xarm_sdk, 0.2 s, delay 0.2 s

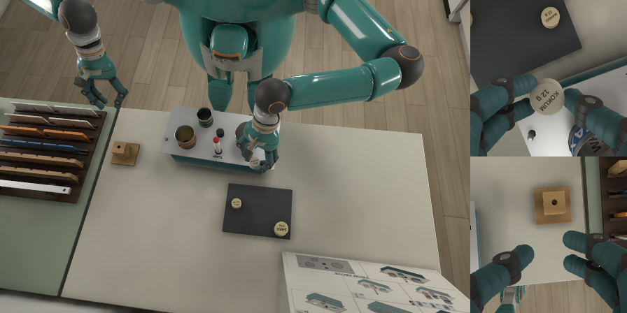R 391 -298 217, 30 -6 -95, -3 -100 5, 24, tips 0 -21 146, 12 20 147, -12 20 147. L 491 112 151, 23 -10 -97, -44 -90 -1, 20, tips 0 20 145, 12 -18 146, -12 -18 147. Base. Camera 776 124 870, -38 -8 -92, -13 99 -4
right.set_servo_cartesian([391.3, -298.5, 216.7, 177.0, -17.4, -0.7])
right.set_gripper_position(163)
right.move_thumb(0.0, -21.2, 145.7)
right.move_index(11.5, 20.0, 146.7)
right.move_middle(-11.5, 20.2, 146.6)
left.set_servo_cartesian([490.6, 111.6, 151.2, -179.4, -14.7, -26.0])
left.set_gripper_position(138)
left.move_thumb(0.0, 19.6, 145.3)
left.move_index(11.5, -17.6, 146.4)
left.move_middle(-11.5, -18.3, 146.7)
base.move(0.0, 0.0, 0.0)

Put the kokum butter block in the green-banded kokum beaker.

right.set_servo_cartesian([391.4, -298.7, 216.7, 176.9, -17.4, -0.7])
right.set_gripper_position(164)
right.move_thumb(0.0, -21.7, 145.7)
right.move_index(11.5, 20.2, 146.7)
right.move_middle(-11.5, 20.0, 146.6)
left.set_servo_cartesian([414.1, 64.6, 177.9, -179.7, -14.2, -35.3])
left.set_gripper_position(37)
left.move_thumb(0.0, 9.6, 141.8)
left.move_index(11.5, -11.3, 144.2)
left.move_middle(-11.5, -9.6, 143.8)
